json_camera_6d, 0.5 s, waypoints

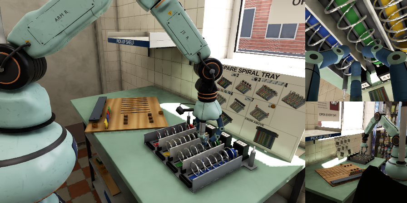R 191 130 676, 9 93 37, 54 -36 76, 23, tips 0 -20 147, 16 10 146, -17 10 147. Base. Camera 451, 0 -94 -35
{"arm": {"position": [0.191, 0.130, 0.676], "rotation": [-0.833, -0.129, 0.538, 0.545, -0.357, 0.759], "gripper": 0.023, "thumb": [0.000, -0.020, 0.147], "index": [0.016, 0.010, 0.146], "middle": [-0.017, 0.010, 0.147]}, "base": [0.000, 0.000, 0.000]}

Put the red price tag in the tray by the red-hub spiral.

{"arm": {"position": [0.069, 0.095, 0.769], "rotation": [-0.438, -0.302, 0.847, 0.897, -0.214, 0.387], "gripper": 0.024, "thumb": [0.000, -0.020, 0.147], "index": [0.017, 0.010, 0.147], "middle": [-0.018, 0.010, 0.147]}, "base": [0.000, 0.000, 0.000]}
